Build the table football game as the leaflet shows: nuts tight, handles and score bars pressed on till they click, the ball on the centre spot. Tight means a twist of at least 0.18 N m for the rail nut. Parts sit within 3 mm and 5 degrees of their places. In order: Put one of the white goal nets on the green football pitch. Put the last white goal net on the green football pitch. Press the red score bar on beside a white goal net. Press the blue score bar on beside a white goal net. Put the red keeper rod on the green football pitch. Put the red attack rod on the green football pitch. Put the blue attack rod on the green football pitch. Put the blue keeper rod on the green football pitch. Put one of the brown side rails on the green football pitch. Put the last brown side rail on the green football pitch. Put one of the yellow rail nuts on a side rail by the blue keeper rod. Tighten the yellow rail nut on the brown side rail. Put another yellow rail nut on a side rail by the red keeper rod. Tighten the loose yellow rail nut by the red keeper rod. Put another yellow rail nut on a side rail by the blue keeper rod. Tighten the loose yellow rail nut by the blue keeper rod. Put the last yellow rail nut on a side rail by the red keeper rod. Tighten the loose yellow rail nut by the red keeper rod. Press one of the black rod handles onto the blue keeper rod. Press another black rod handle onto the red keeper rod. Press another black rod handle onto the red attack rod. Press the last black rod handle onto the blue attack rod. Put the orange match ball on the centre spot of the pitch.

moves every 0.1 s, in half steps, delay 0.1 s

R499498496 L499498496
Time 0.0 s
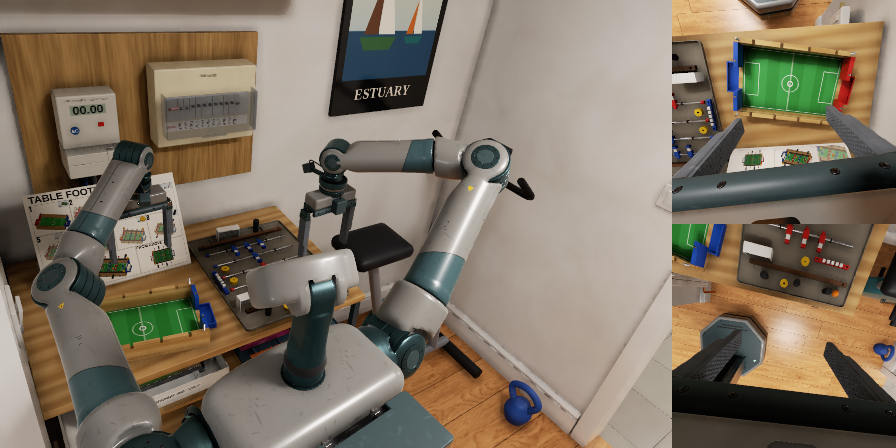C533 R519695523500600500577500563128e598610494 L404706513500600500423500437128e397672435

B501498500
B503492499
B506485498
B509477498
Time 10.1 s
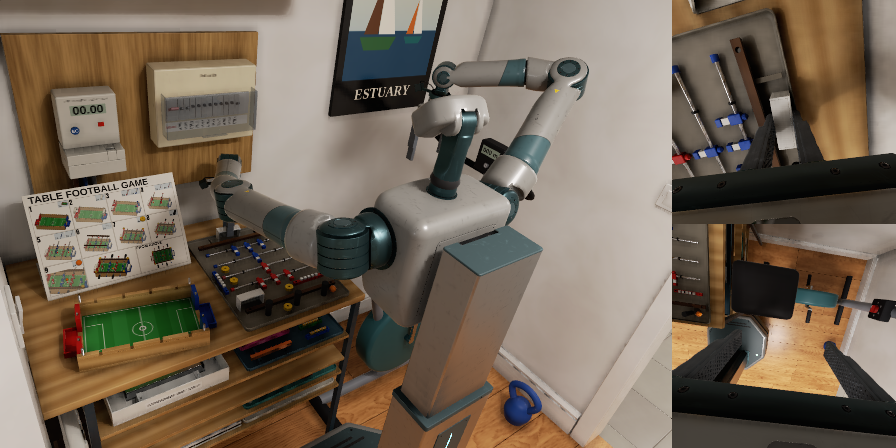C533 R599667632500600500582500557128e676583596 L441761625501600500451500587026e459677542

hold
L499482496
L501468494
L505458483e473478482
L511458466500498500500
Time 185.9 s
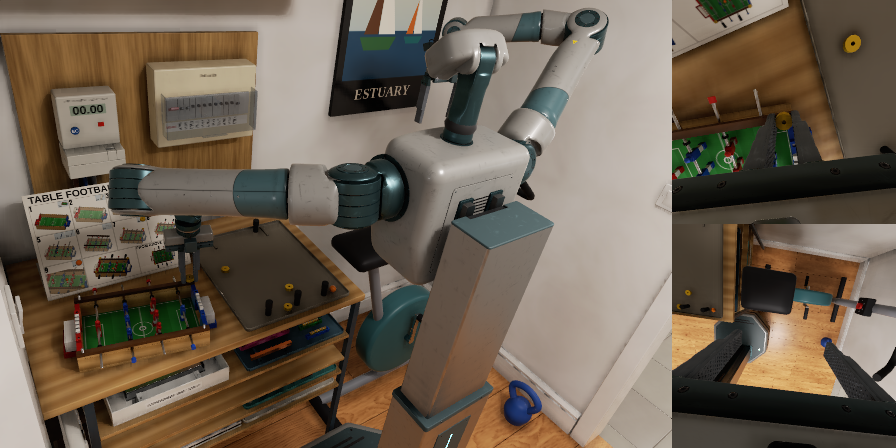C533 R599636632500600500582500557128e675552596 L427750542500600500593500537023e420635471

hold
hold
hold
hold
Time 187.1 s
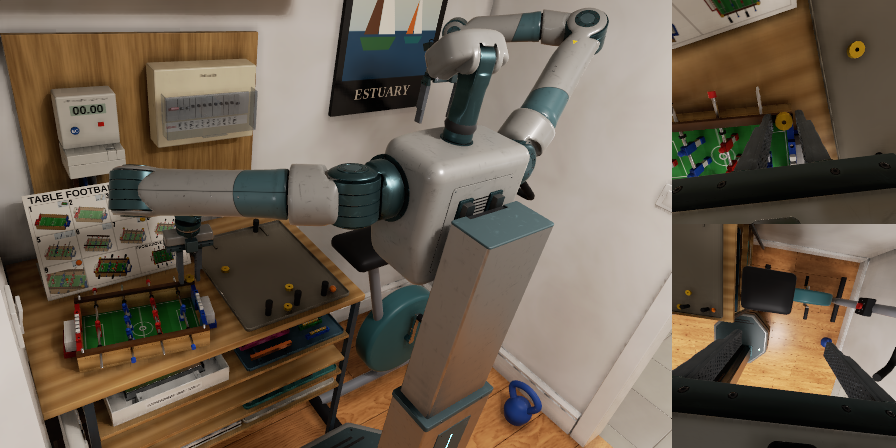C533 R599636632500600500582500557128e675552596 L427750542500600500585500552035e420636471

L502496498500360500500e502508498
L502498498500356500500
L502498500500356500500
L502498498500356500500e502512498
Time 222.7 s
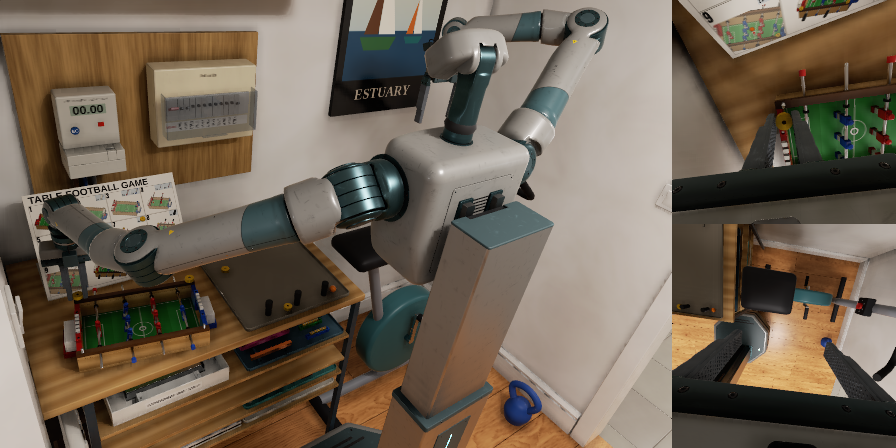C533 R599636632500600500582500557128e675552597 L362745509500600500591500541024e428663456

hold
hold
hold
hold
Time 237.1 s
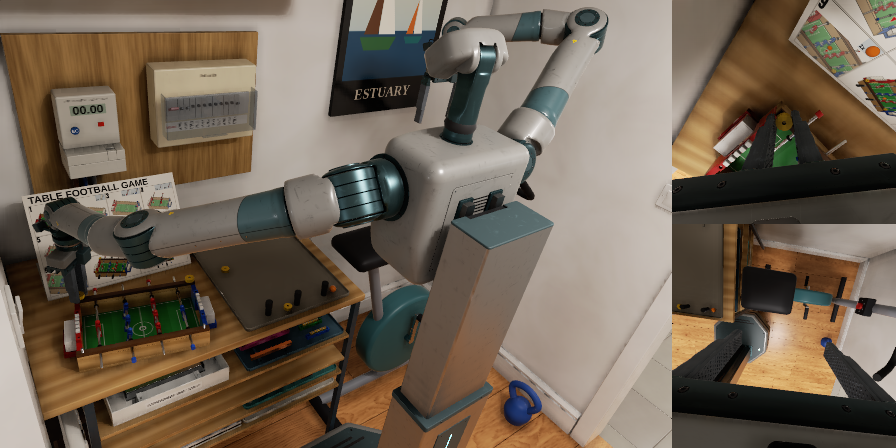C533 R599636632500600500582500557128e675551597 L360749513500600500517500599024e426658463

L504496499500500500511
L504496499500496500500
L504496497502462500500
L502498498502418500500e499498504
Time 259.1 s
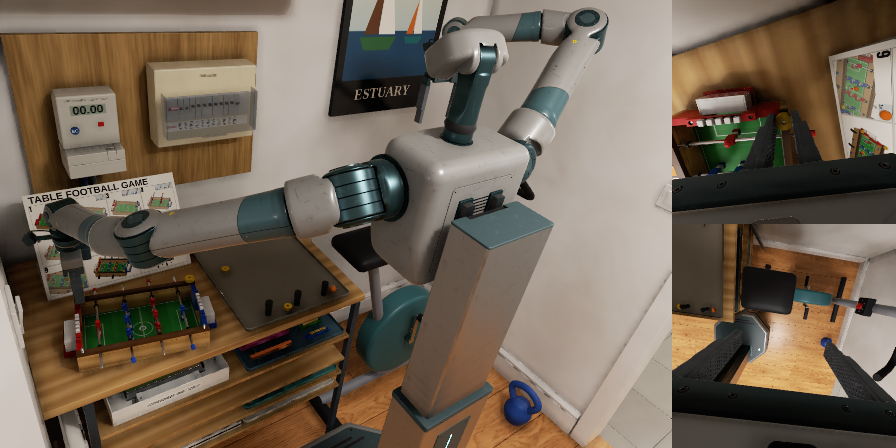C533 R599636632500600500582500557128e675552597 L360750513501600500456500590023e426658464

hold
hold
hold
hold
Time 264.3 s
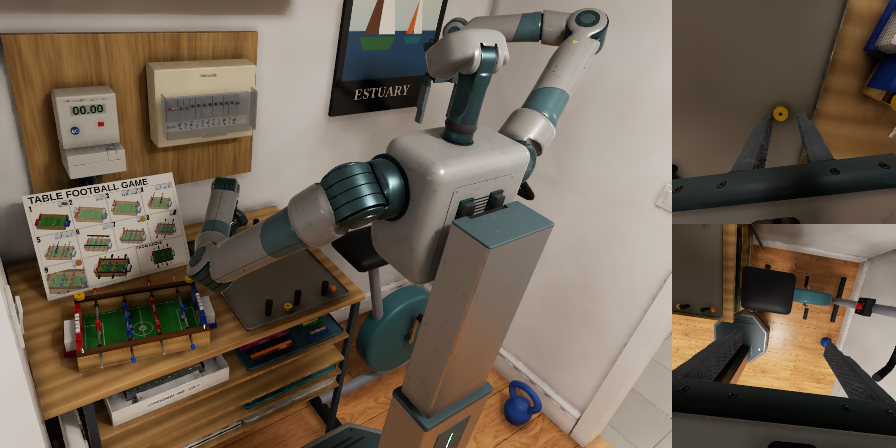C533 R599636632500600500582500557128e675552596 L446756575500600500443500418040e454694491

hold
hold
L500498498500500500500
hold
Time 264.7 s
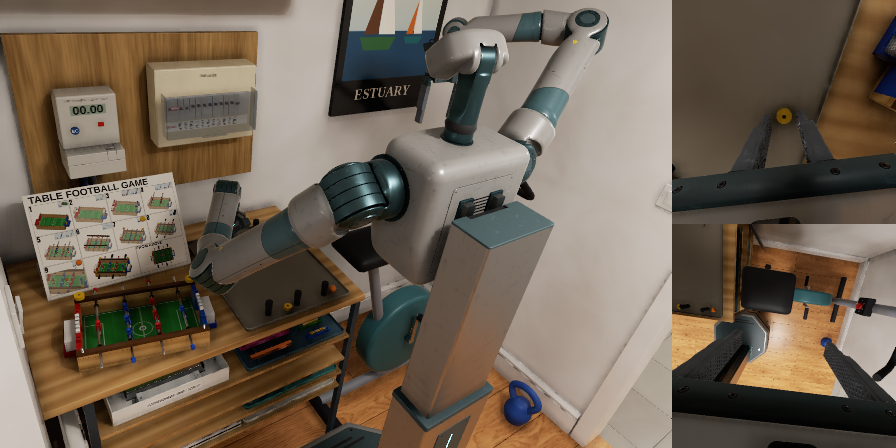C533 R599636632500600500582500557128e675552596 L448758576500600501446501416040e456696491

hold
hold
hold
L502498498
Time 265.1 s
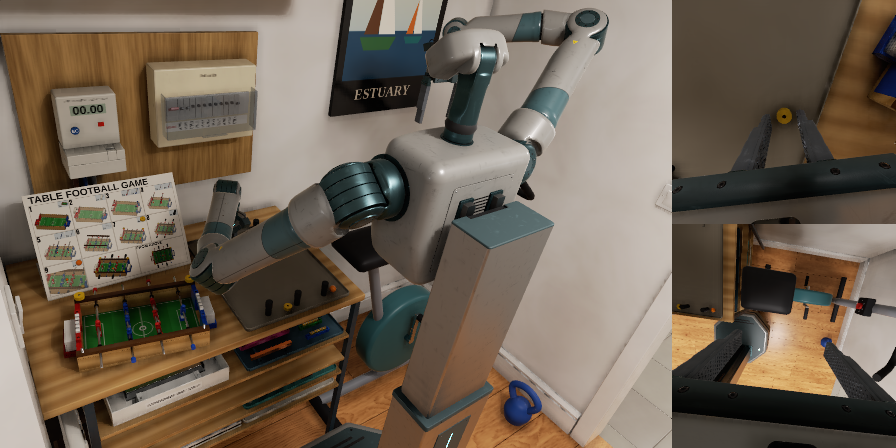C533 R599636632500600500582500557128e675552596 L448758576500600500446500416040e456695491

hold
hold
hold
L498514500
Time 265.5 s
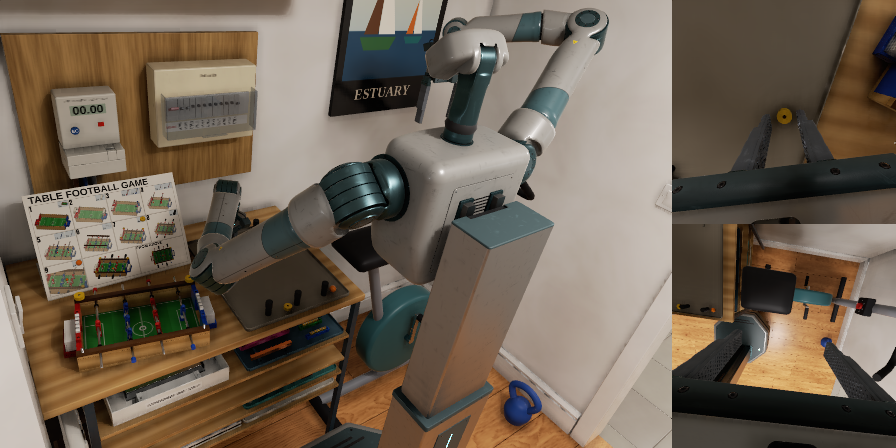C533 R599636632500600500582500557128e675552596 L448758576500600500446500416040e456696491

L498528500500498500500
L498536498
L498534498
L500524498
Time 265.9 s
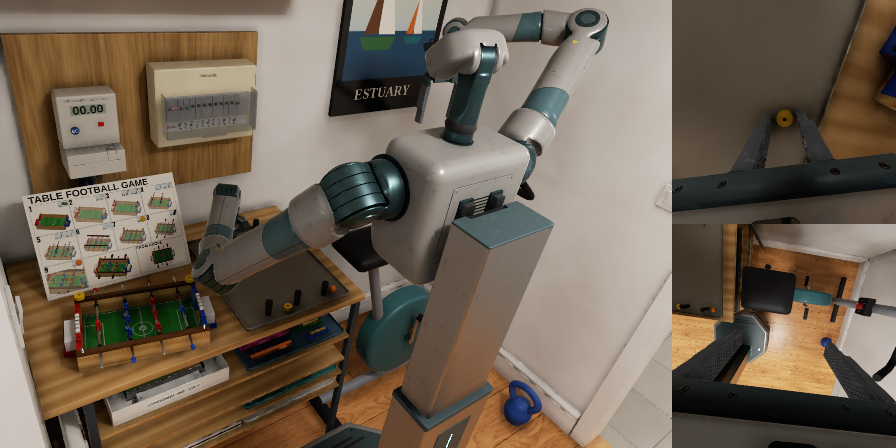C533 R599636632500600500582500557128e675552596 L448763577500600500446500416040e457696492

hold
hold
L500500498500500500461
L500498498
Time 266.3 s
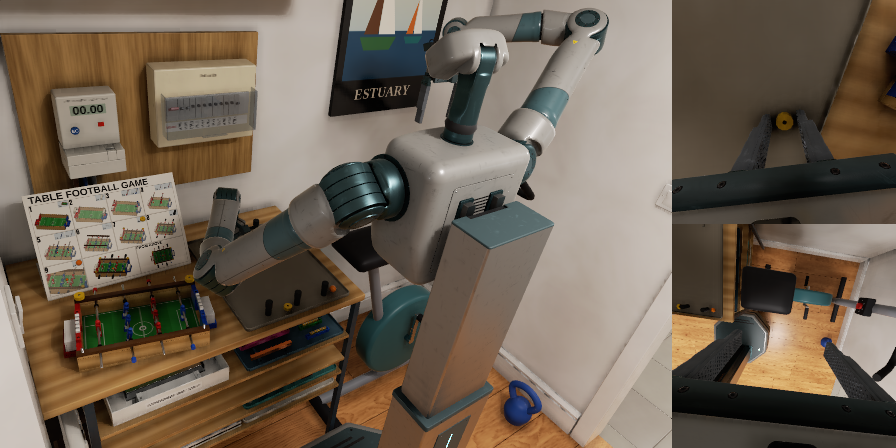C533 R599636632500600500582500557128e675552596 L448765577500600500446500416040e458697492

hold
hold
hold
hold
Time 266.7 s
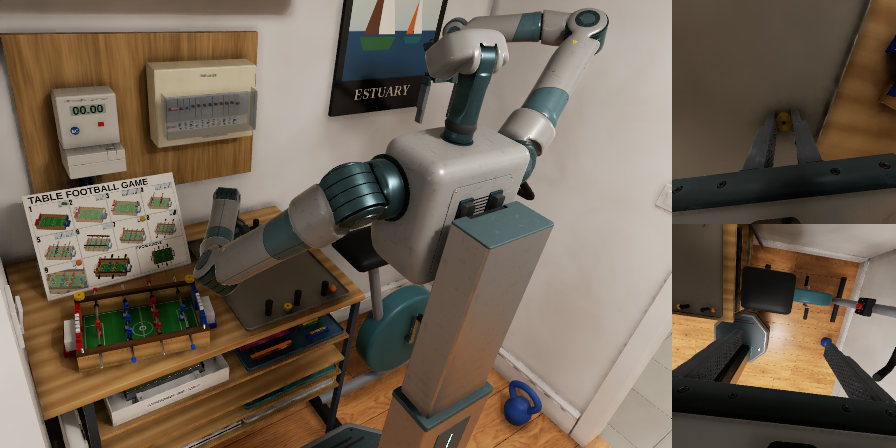C533 R599636632500600500582500557128e675552596 L448765577500600500446500416023e458697492

hold
hold
L497498496
hold
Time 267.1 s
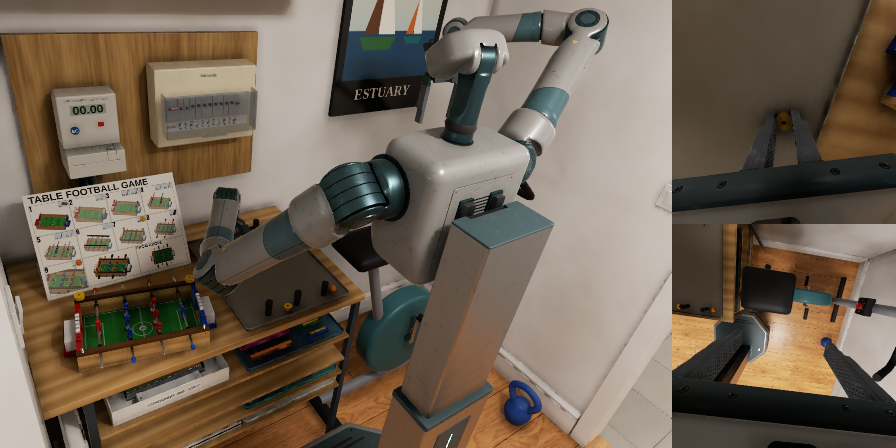C533 R599636632500600500582500557128e675552596 L448765577500600500446500416023e458697492

hold
hold
hold
hold
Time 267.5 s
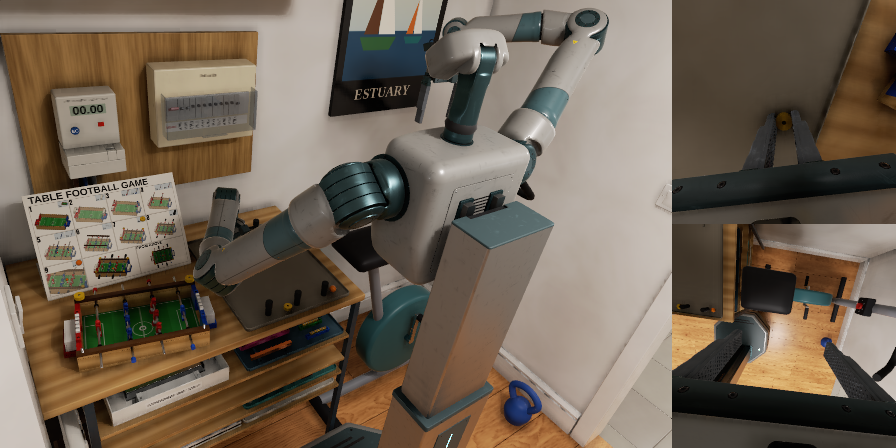C533 R599636632500600500582500557128e675552596 L447765577500600500446500416023e458697492

hold
hold
hold
hold
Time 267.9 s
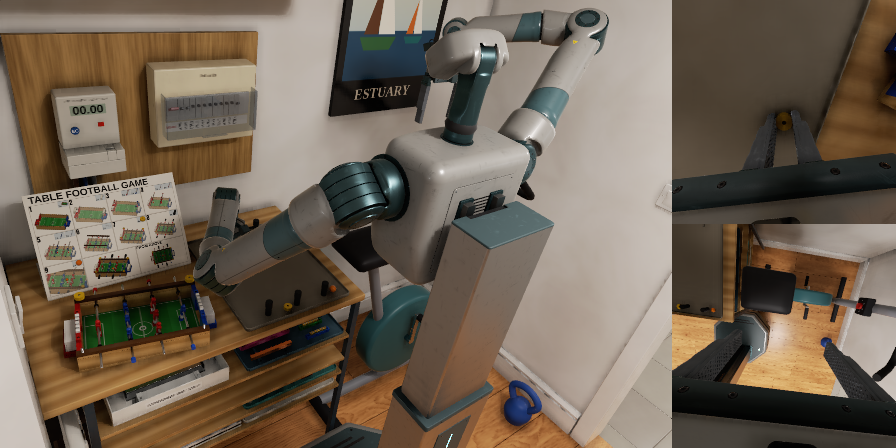C533 R599636632500600500582500557128e675552596 L447765577500600500446500416023e458697492

hold
hold
hold
hold
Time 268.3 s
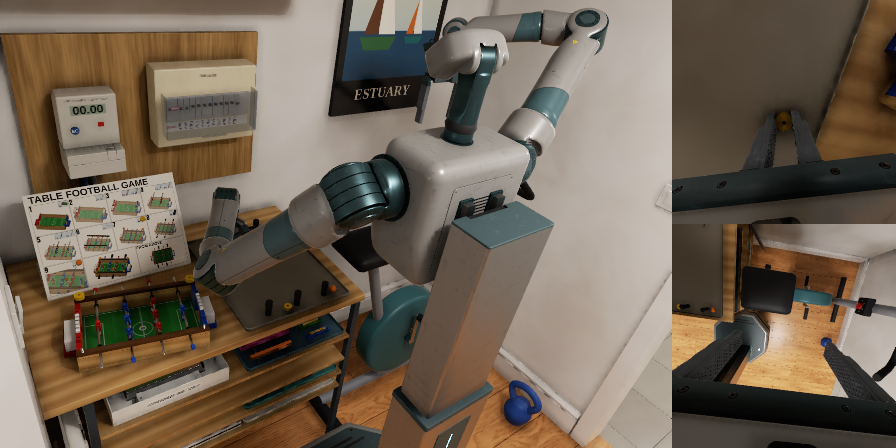C533 R599636632500600500582500557128e675552596 L447765577500600500446500416023e458697492

hold
hold
hold
hold
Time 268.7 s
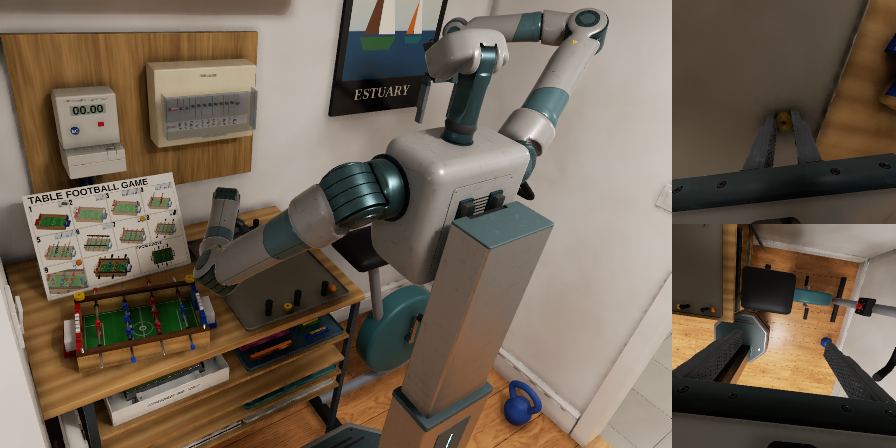C533 R599636632500600500582500557128e675552596 L447765577500600500446500416023e458697492

hold
hold
hold
hold
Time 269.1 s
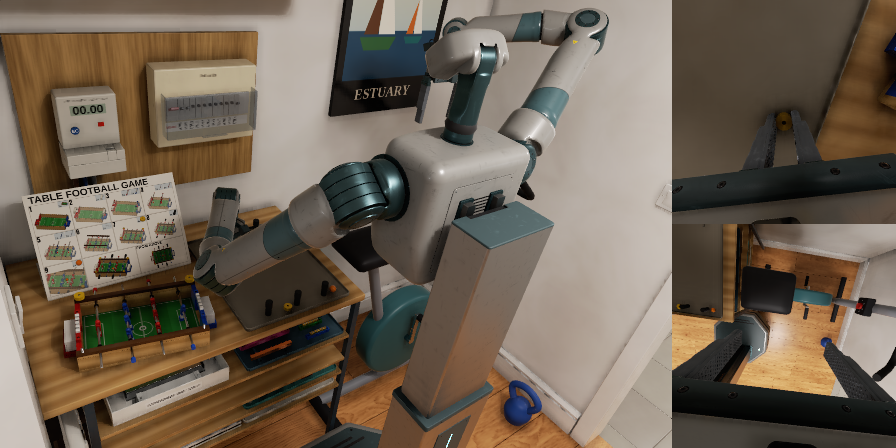C533 R599636632500600500582500557128e675552596 L447765577500600500446500416023e458697492

hold
hold
hold
hold
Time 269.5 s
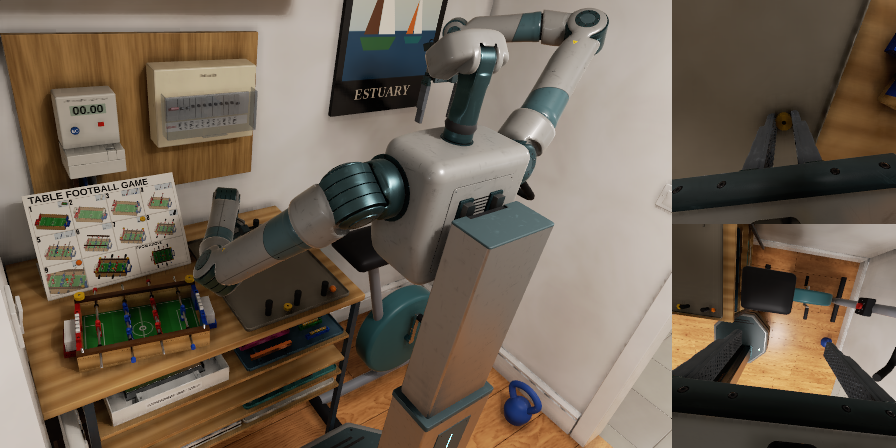C533 R599636632500600500582500557128e675552596 L447765577500600500446500416023e458697492

hold
hold
hold
hold
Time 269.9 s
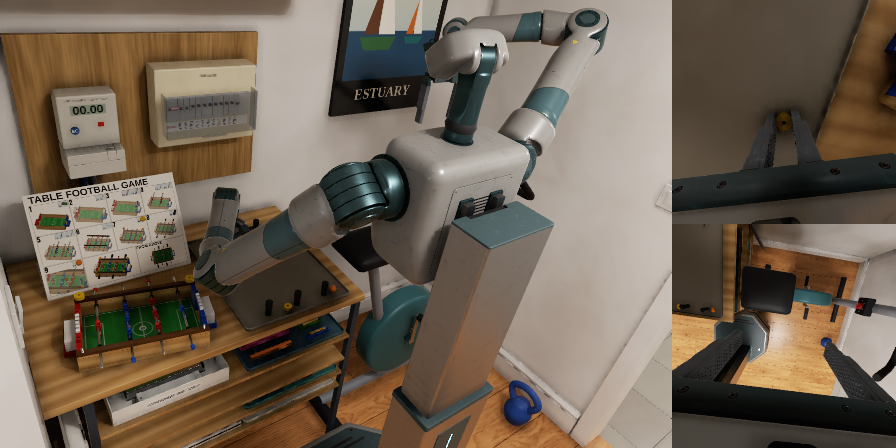C533 R599636632500600500582500557128e675552596 L447765577500600500446500416023e458697492

hold
L499496496
L499484494
L500468486
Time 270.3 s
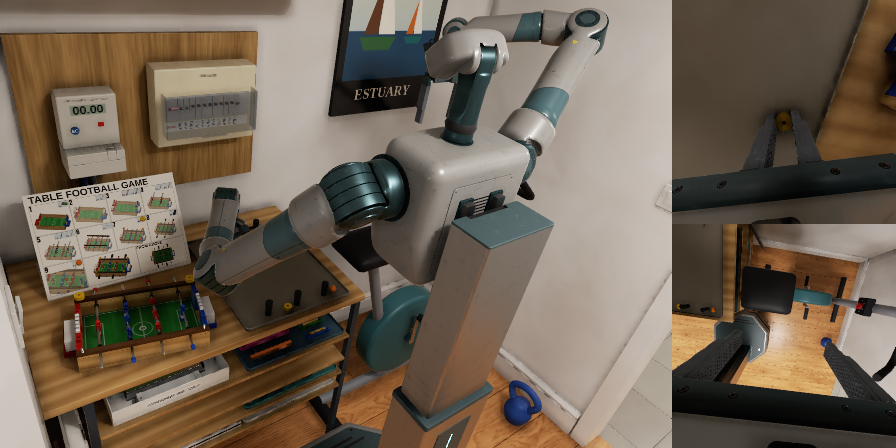C533 R599636632500600500582500557128e675552596 L447765577500600500446500416023e458697492

L500448458
L498434421
L496430381e457488389
L496434353
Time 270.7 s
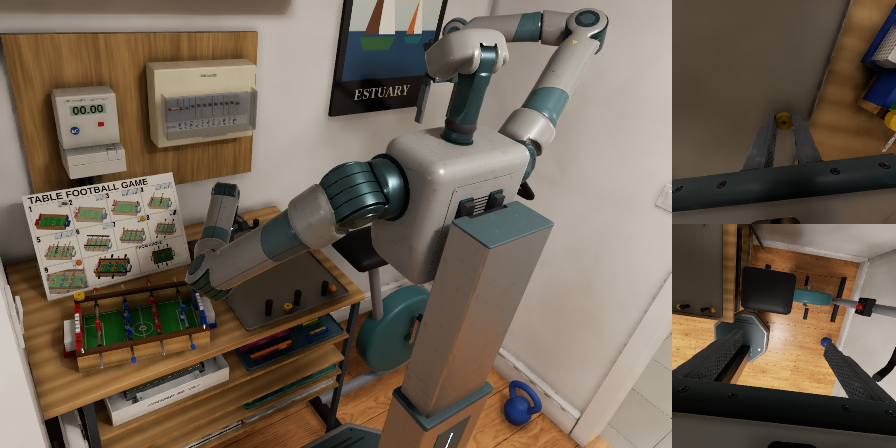C533 R599636632500600500582500557128e675552596 L447758571500600500446500416023e455696486

L495442339
L495450335498496498500
L495458339498482498500
L496464343498460498500e487466352
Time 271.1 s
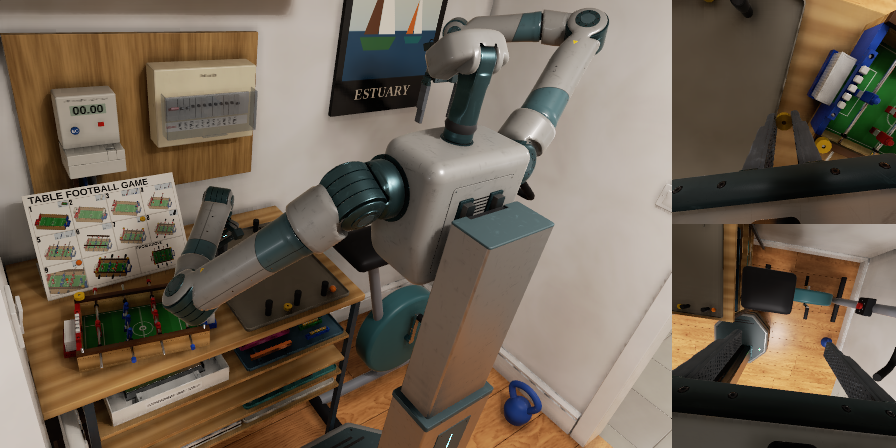C533 R599636632500600500582500557128e675552596 L446747544500600501447501415023e448694462

L497470349498432498500e485450353
L498476355500408498500e495450359
L498482367500392498500
L498486381500386498500
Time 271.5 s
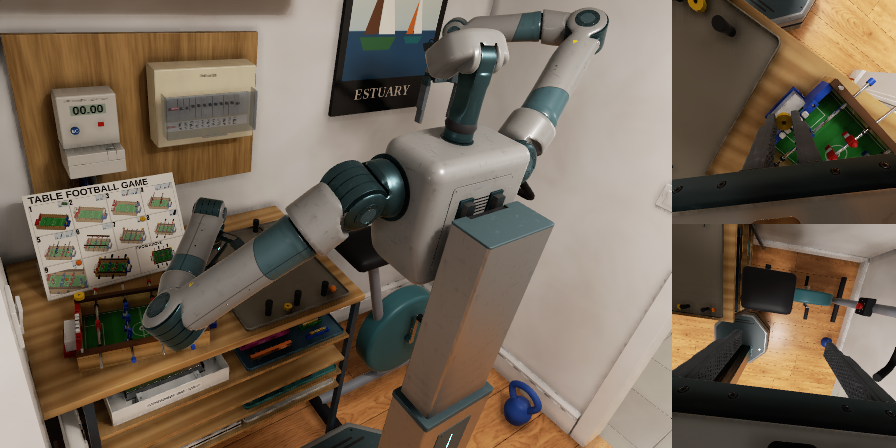C533 R599636632500600500582500557128e675551597 L445743520500600501484501401023e446687438

L498492393498382498500
L498498405498382498500
L497504417498390500500
L499510429498402500500
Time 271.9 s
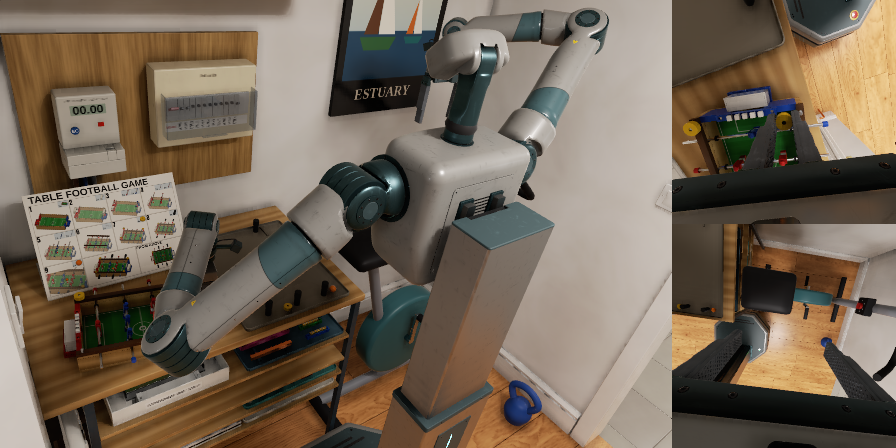C533 R599636632500600500582500557128e675552597 L445742504501600501541501409023e451684419

L500516447498424500500
L501520465498448500500
L499516482498472500500
hold
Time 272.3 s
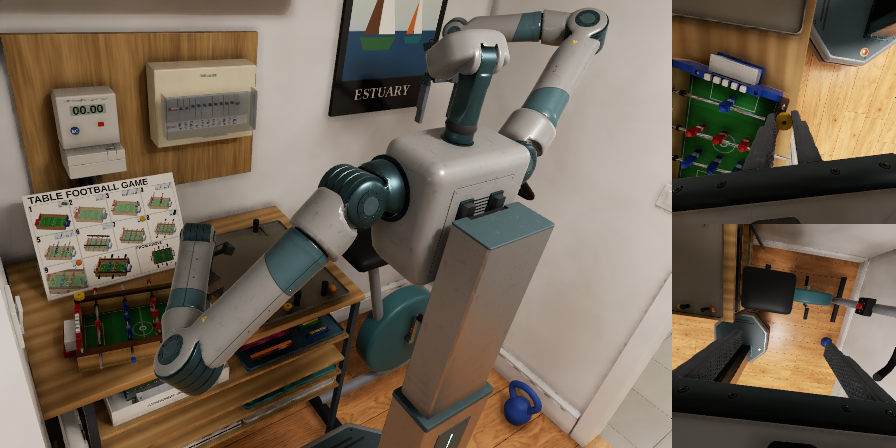C533 R599636632500600500582500557128e675552597 L445744495501600500579500439023e459686411

L501502496
hold
hold
hold
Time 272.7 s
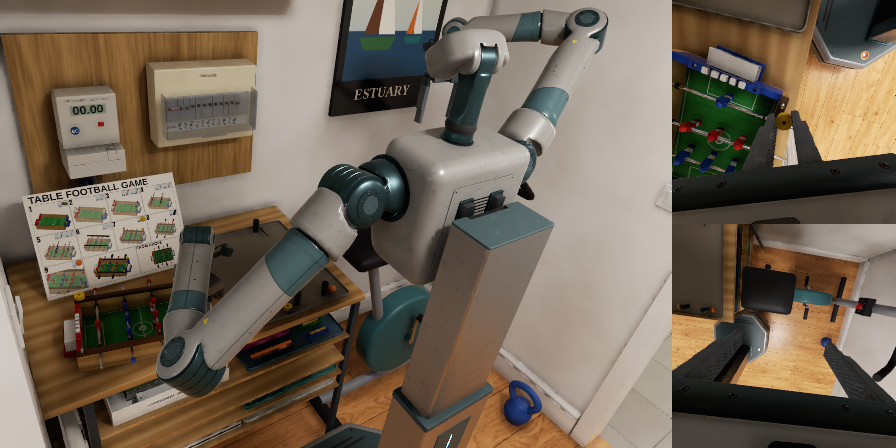C533 R599636632500600500582500557128e675552597 L445745494500600500581500442023e460687411

hold
hold
hold
L502498500
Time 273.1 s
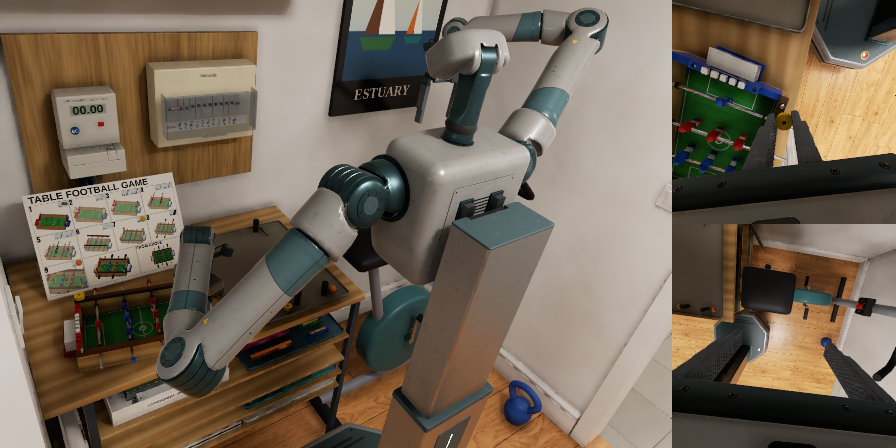C533 R599636632500600500582500557128e675552597 L445745494500600500581500442023e460687411

hold
hold
hold
hold
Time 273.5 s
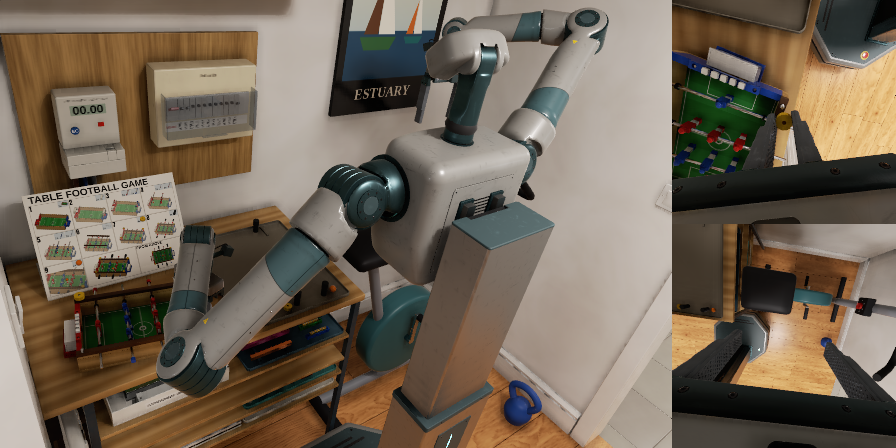C533 R599636632500600500582500557128e675552597 L445745494500600500581500442023e460687411

hold
hold
hold
hold
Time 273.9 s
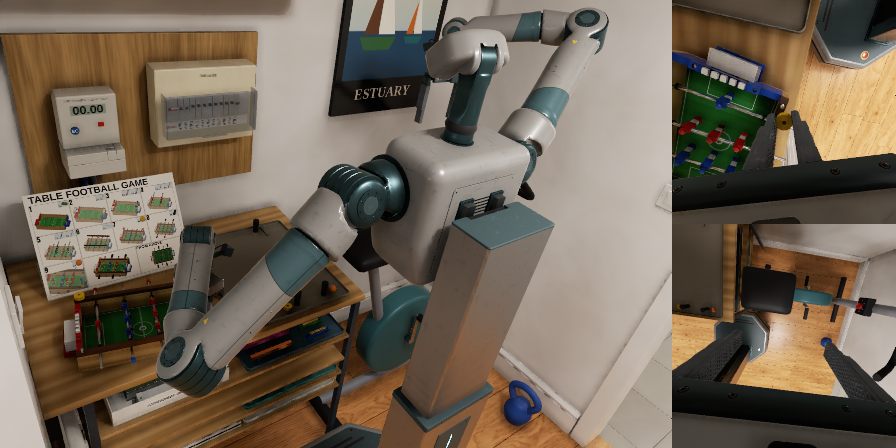C533 R599636632500600500582500557128e675552597 L445745494500600500581500442023e460687411

hold
hold
hold
hold
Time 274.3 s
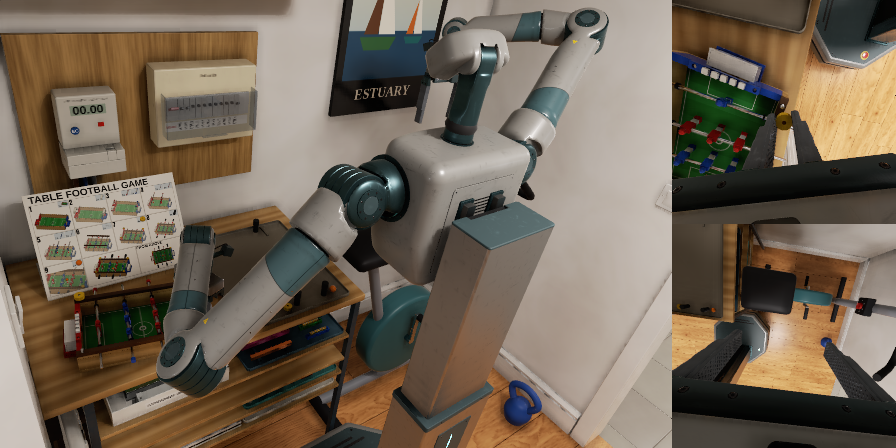C533 R599636632500600500582500557128e675552597 L445745494500600500581500442023e460687411

hold
hold
hold
hold
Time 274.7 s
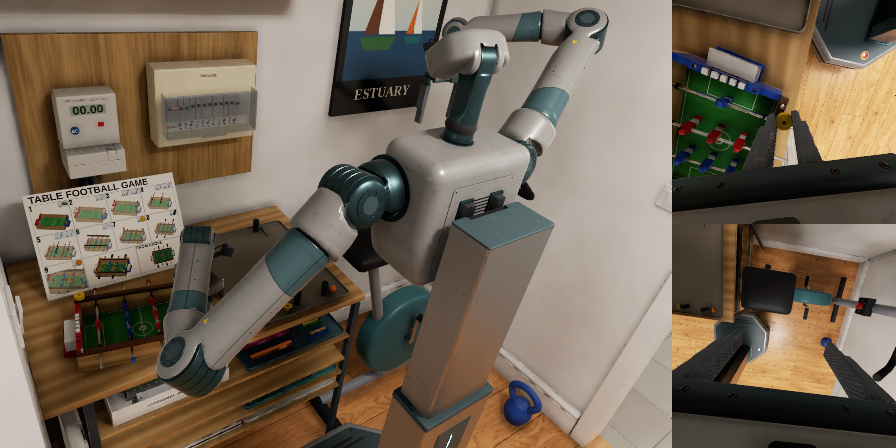C533 R599636632500600500582500557128e675552597 L445745494500600500581500442023e460687411

hold
L507500509
L515500518502500502500
L517500522
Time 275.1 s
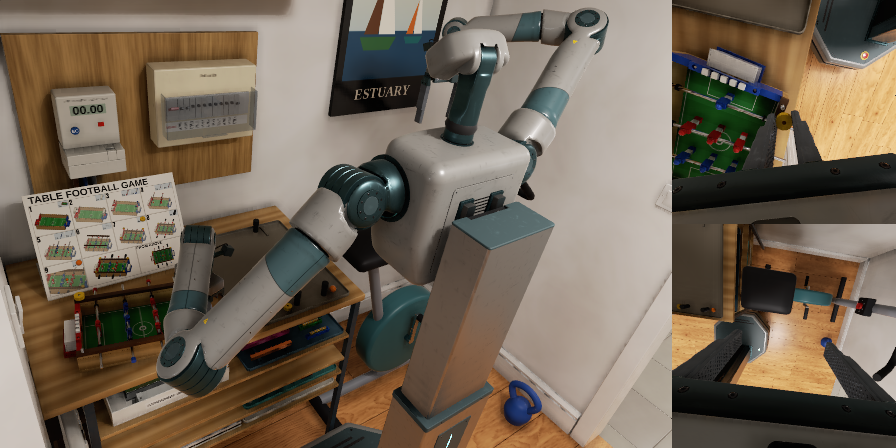C533 R599636632500600500582500557128e675552597 L445745495500600500581500442023e460687411

L515502516
hold
L505502503
L502502500
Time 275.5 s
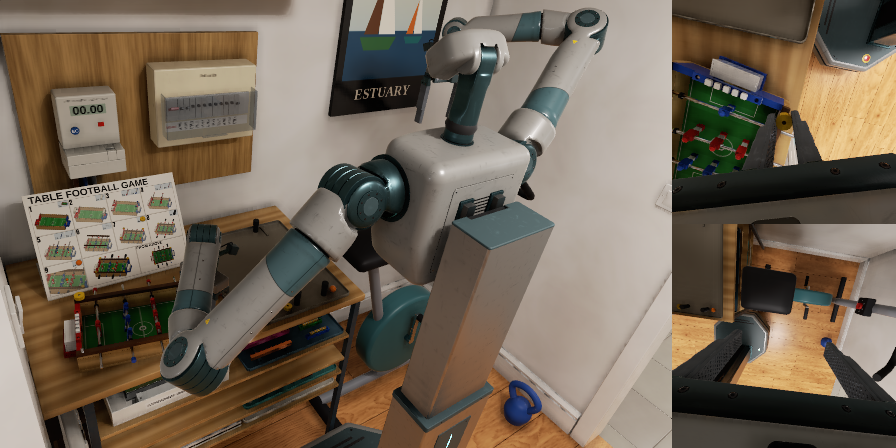C533 R599636632500600500582500557128e675552597 L447746497500600501581501442023e461690414

L500504500
L500508498
L500512498
L502514498
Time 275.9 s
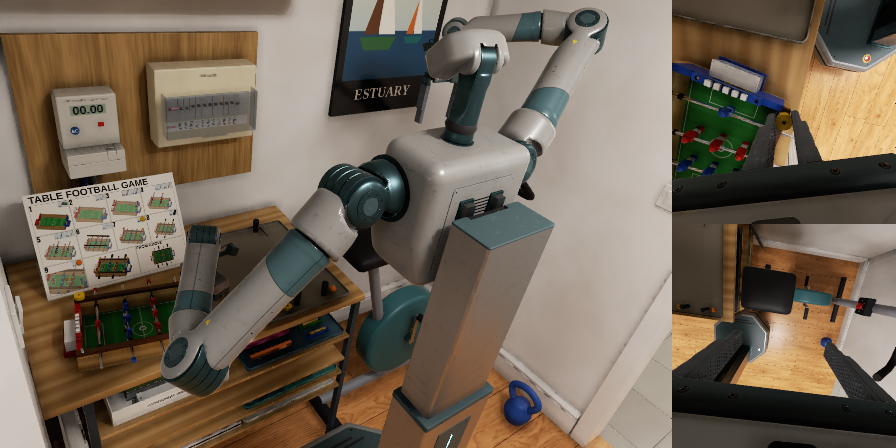C533 R599636632500600500582500557128e675552597 L447747498500600501581501442023e461690414

L502512500
L502508500
hold
hold
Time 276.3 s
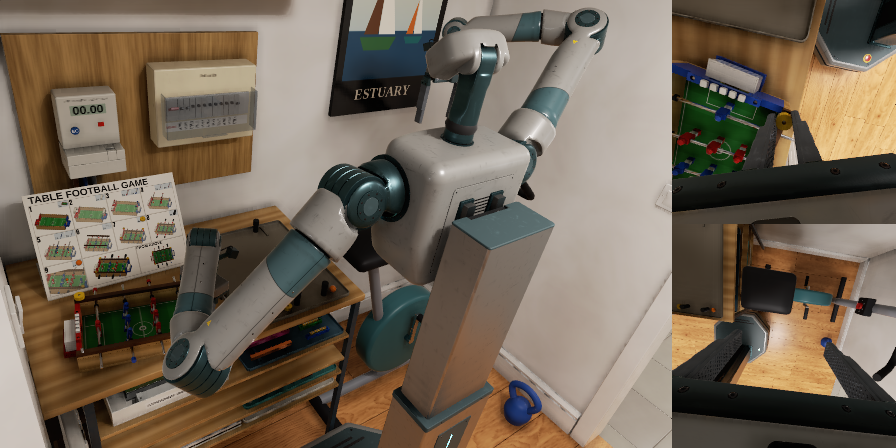C533 R599636632500600500582500557128e675552597 L447749498500600501581500442023e462691414

hold
hold
L502502500500544500500
L502502500500590500500
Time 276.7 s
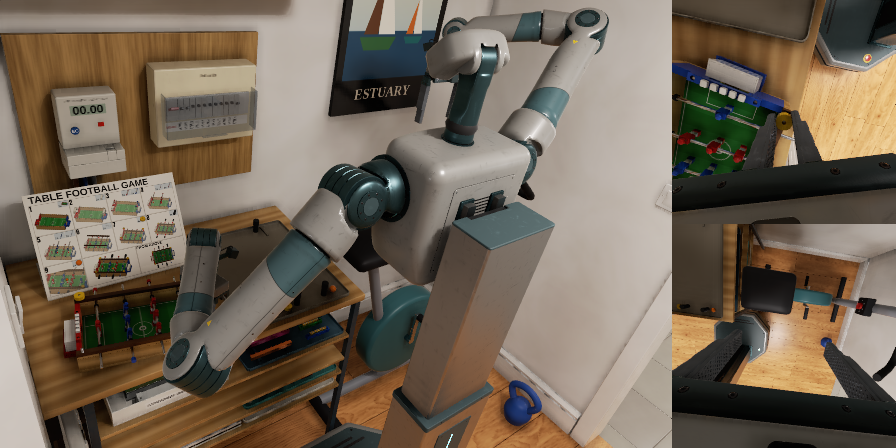C533 R599636632500600500582500557128e675552597 L447749498500600501581501441023e462691414

L502502500500626502500
L502502500500640502500
L502502500500644502500
L500502500500644502500
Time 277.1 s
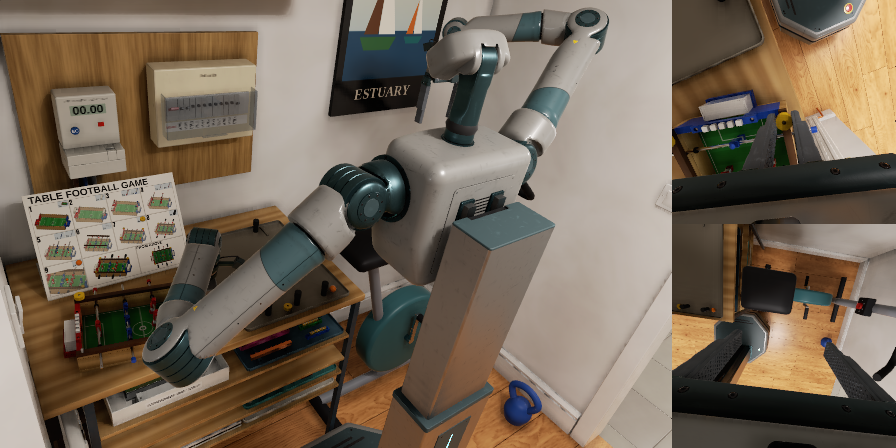C533 R599636632500600500582500557128e675552597 L447749497500600500536500407023e454682413

L500502500500644502500
L500500500500644502500
L500500502500646502500
L500500502500646502500
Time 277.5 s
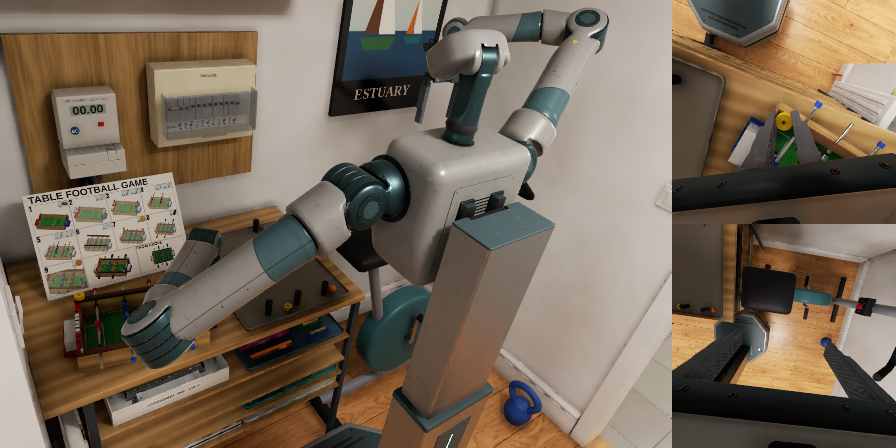C533 R599636632500600500582500557128e675552597 L447749497500600500448500414023e446671413

L500500502500646502500
L502500502502646502500
L502500502502646502500
L503500504502646502500
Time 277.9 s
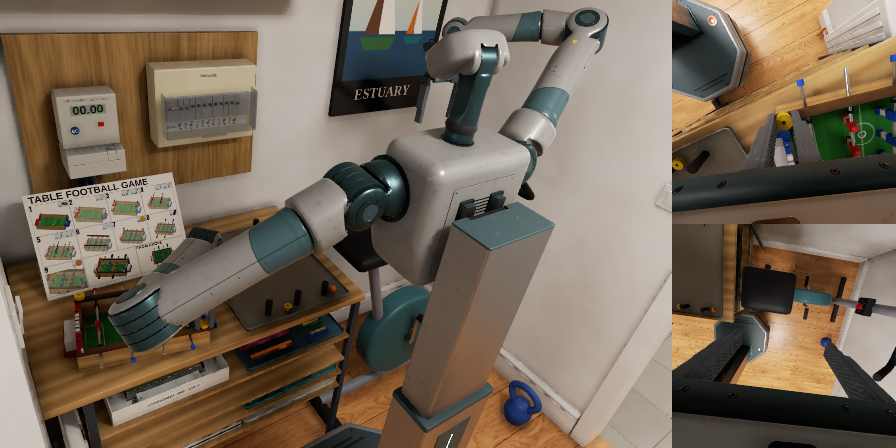C533 R599636632500600500582500557128e675552597 L447749497500600500402500479023e441663414

L503500504500644502500
L503500504502644502500
L503500504502644502500
L505500503502646502500
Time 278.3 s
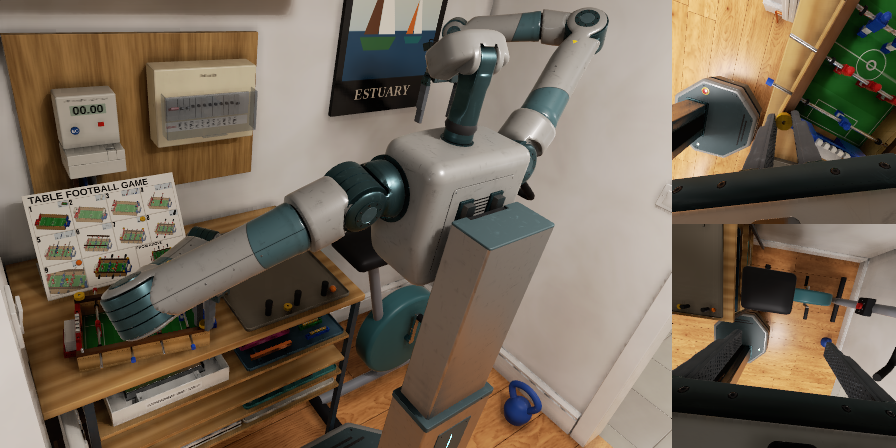C533 R599636632500600500582500557128e675552597 L447749497500600500418500557023e437659416

L505500503502646502500
L504500501502646502500
L504500501502646502500
L504500501502646502500
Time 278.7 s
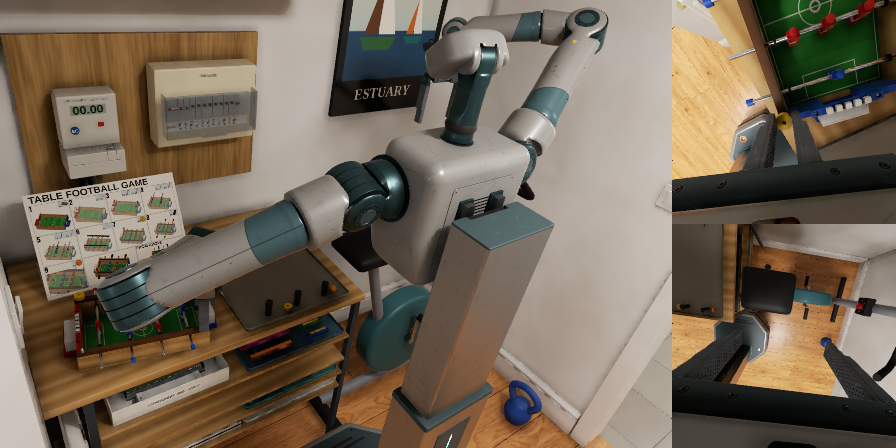C533 R599636632500600500582500557128e675552597 L447749497500600500485500599023e435655417

L504500501502646502500
L504500501502646502500
L504500501502644500500
L504500499500638500500
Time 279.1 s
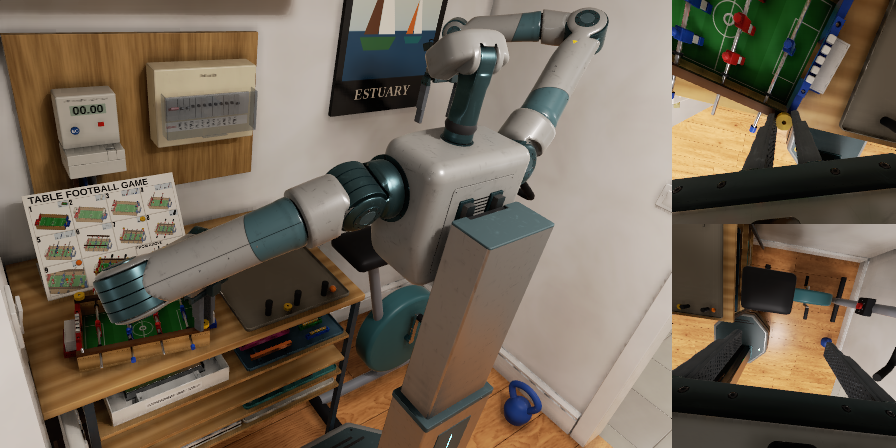C533 R599636632500600500582500557128e675552597 L447749497500600500562500578023e434653418

L504500499500600500500
L504500499502556500500
hold
hold
